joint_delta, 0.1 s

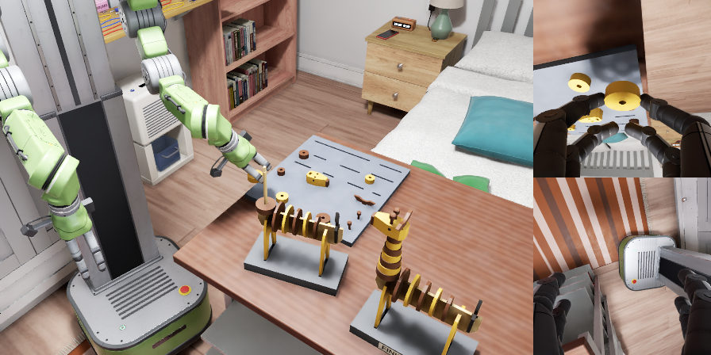R joints 2 -34 95 28 135 127 -47, 387 -194 93, -23 0 -97, -97 1 23, 126, tips 18 -74 147, 18 74 147, -18 74 147, -18 -74 147. L joints -10 -24 55 66 10 -128 49, 425 291 90, 1 57 -82, -100 1 0, 35, tips 18 26 146, 18 -26 146, -18 -11 143, -18 11 143. Torso joints 801. Base. Camera 1234 -314 855, -62 48 -62, 63 77 -3

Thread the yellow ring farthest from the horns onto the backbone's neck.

R500502499499500500500500t500500500i500500500m500500500r500500501 L484538552463550408541485t500490497i500514496m500500500r500500500 B500500500
